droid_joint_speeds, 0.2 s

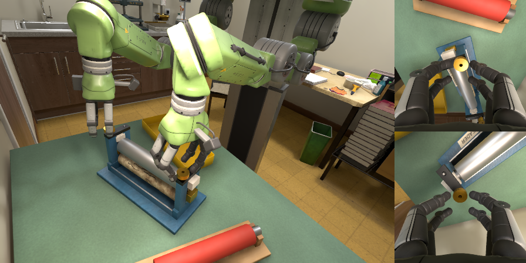R joints -7 64 0 54 113 152 68, 700 -133 1020, 6 -4 -100, 59 81 0, 34, tips 18 -25 147, 18 25 147, -18 25 147, -18 -25 147. L joints -7 53 39 15 132 137 -64, 678 111 1019, -2 -7 -100, 94 -33 0, 34, tips 18 25 147, 18 -25 147, -18 -25 147, -18 25 147. Torso joints 693. Base. Camera 955 312 1336, -72 -43 -54, -57 81 11

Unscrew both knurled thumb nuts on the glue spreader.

[0.00, 0.02, -0.02, -0.02, -0.35, 0.30, 1.76, 0.73, 0.000, 0.000, 0.000, 0.000, 0.000, 0.000, 0.000, 0.000, 0.000, 0.000, 0.000, 0.000, 0.00, 0.03, 0.01, -0.06, -0.21, 0.20, -2.26, 0.73, 0.000, 0.000, 0.000, 0.000, 0.000, 0.000, 0.000, 0.000, 0.000, 0.000, 0.000, 0.000, -0.001, 0.000, 0.000, 0.00]
